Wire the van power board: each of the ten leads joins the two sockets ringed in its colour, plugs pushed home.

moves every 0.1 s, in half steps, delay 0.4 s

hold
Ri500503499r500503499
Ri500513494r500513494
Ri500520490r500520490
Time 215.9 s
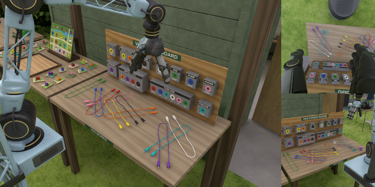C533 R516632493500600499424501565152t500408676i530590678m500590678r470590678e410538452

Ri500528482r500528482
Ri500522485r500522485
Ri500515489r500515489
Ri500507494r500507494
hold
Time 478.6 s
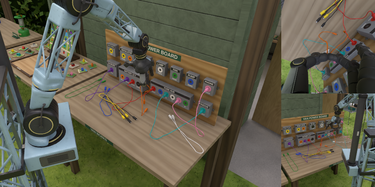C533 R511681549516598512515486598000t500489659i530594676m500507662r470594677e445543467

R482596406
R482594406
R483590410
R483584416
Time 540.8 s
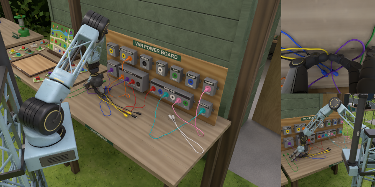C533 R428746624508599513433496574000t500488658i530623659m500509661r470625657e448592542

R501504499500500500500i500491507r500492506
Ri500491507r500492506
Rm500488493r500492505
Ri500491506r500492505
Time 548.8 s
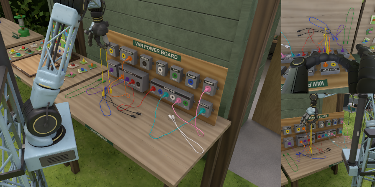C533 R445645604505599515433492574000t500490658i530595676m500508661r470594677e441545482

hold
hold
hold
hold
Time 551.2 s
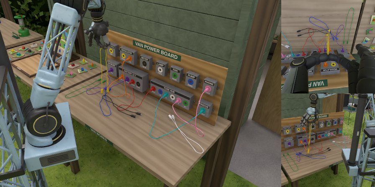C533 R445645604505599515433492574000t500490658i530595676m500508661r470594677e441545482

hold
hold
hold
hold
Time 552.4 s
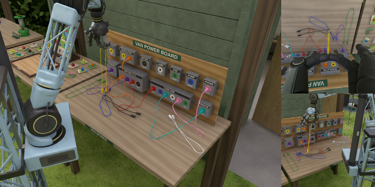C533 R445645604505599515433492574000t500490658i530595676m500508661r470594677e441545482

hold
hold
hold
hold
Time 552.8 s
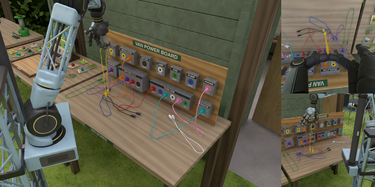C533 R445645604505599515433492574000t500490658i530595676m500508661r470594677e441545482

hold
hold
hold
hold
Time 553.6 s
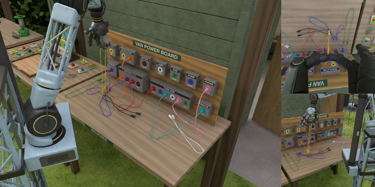C533 R445645604505599515433492574000t500490658i530595676m500508661r470594677e441545482

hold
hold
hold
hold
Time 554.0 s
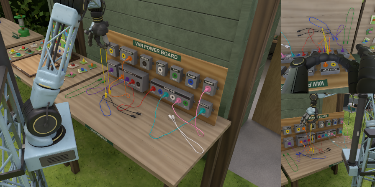C533 R445645604505599515433492574000t500490658i530595676m500508661r470594677e441545482

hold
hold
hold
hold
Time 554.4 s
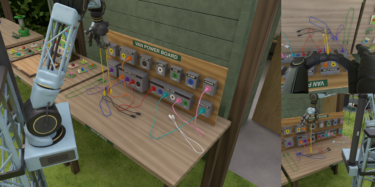C533 R445645604505599515433492574000t500490658i530595676m500508661r470594677e441545482

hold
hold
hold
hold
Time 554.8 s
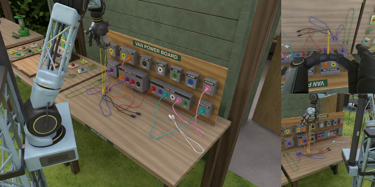C533 R445645604505599515433492574000t500490658i530595676m500508661r470594677e441545482

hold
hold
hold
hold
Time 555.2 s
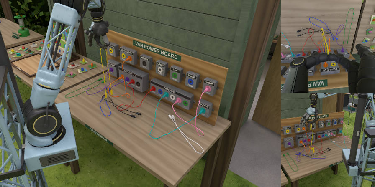C533 R445645604505599515433492574000t500490658i530595676m500508661r470594677e441545482

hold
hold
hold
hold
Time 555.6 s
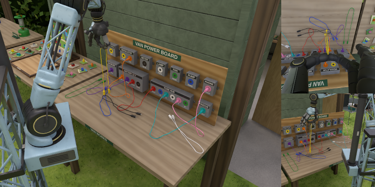C533 R445645604505599515433492574000t500490658i530595676m500508661r470594677e441545482

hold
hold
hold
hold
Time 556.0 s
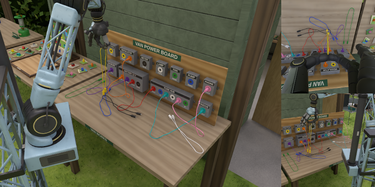C533 R445645604505599515433492574000t500490658i530595676m500508661r470594677e441545482

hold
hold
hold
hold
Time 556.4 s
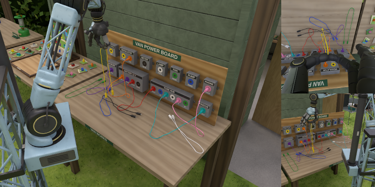C533 R445645604505599515433492574000t500490658i530595676m500508661r470594677e441545482

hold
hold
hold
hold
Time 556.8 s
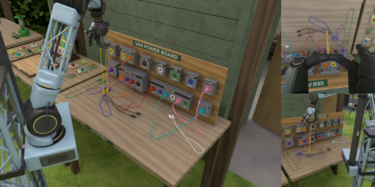C533 R445645604505599515433492574000t500490658i530595676m500508661r470594677e441545482

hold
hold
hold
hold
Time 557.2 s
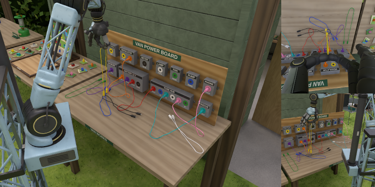C533 R445645604505599515433492574000t500490658i530595676m500508661r470594677e441545482

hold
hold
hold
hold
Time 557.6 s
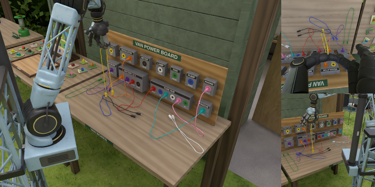C533 R445645604505599515433492574000t500490658i530595676m500508661r470594677e441545482

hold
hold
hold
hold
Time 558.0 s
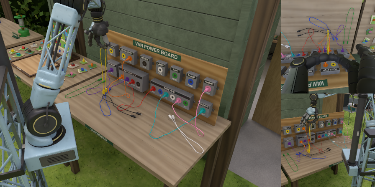C533 R445645604505599515433492574000t500490658i530595676m500508661r470594677e441545482

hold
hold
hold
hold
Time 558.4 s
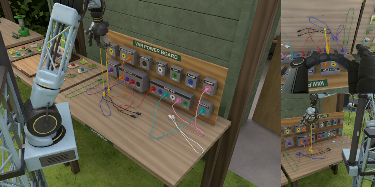C533 R445645604505599515433492574000t500490658i530595676m500508661r470594677e441545482

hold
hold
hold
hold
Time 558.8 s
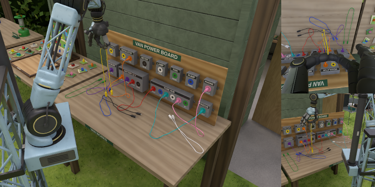C533 R445645604505599515433492574000t500490658i530595676m500508661r470594677e441545482

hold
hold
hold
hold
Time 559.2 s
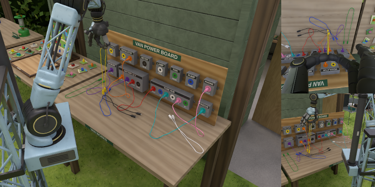C533 R445645604505599515433492574000t500490658i530595676m500508661r470594677e441545482

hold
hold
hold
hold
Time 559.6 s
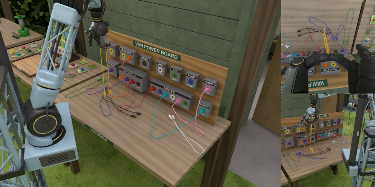C533 R445645604505599515433492574000t500490658i530595676m500508661r470594677e441545482

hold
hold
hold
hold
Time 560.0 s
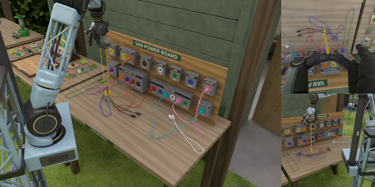C533 R445645604505599515433492574000t500490658i530595676m500508661r470594677e441545482

R487500504
R471500510
R450500519
R431498528e496508528
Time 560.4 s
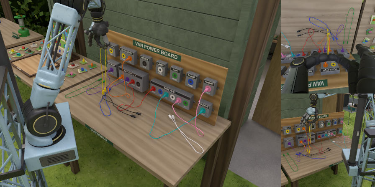C533 R445645604505599515433492574000t500490658i530595676m500508661r470594677e441545482

R409498537501502501500t500520486i500498501m500468475r500498500
R395498542501504501500t500517488i500495502m500472479r500495502
R386498541501506501500t500514491i500494502m500477484r500495502
R391502537501506501500i500498501m500476483r500499501
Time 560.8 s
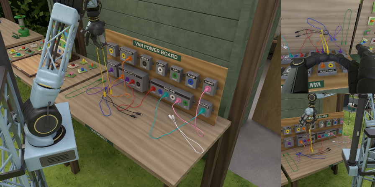C533 R437645607505599515433492574000t500490658i530595676m500508661r470594677e440546484

R411508527503506503500t500517488i500501499m500473479r500502499
R430516515t500519486i500503499m500470476r500503499
R458526498503502500500t500521484i500503499m500467472r500503499
R481538482503502500500t500521485m500467473
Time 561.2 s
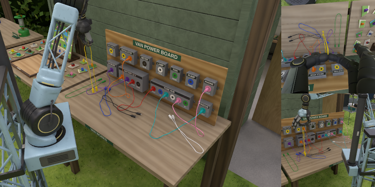C533 R415645616505599516436491576000t500489658i530590678m500508661r470590678e437548493

R504550466501504501500t500518488i500497501m500471478r500497501
R522558453501504501500t500514490i500494502m500476482r500495502
R537570439503506503500i500497501m500475482r500497501
R544580427503506503500t500517488i500501500m500472479r500501499
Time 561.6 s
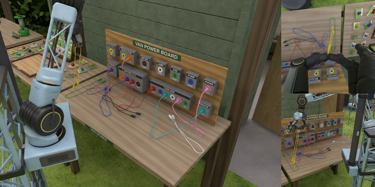C533 R402650618505598517438490578000t500490658i530593677m500508661r470593677e433550500

R553590419501506501500t500519486i500504499m500469475r500503499
R556594416501506501500t500521484m500467472e513492467
R556596416501506501500t500523482i500502499m500464468r500503499e515494472
R558594415501506501500m500464469e514498479
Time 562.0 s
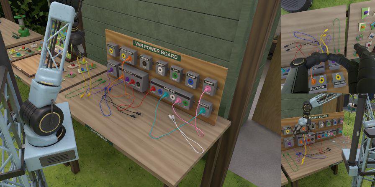C533 R407664607504598518441488580000t500489658i530590678m500508662r470590678e433547495

R555594415e516500488
R555596415
R556596416
R556594416
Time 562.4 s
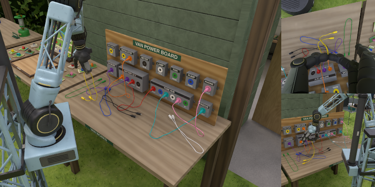C533 R419684590504598519444486582000t500490658i530593677m500508661r470593677e435545487

R556594416
R553590419
R541570438
R527546459
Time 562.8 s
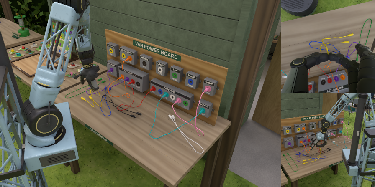C533 R430704572503598519445486582000t500490658i530594677m500508661r470594677e439546486

R523534468500502497500
R523534471t500520485i500499500m500467473r500498500e483510532
R521534473t500517488i500496501m500471479r500496501e480512537
R521530475t500514490m500476483e468510542
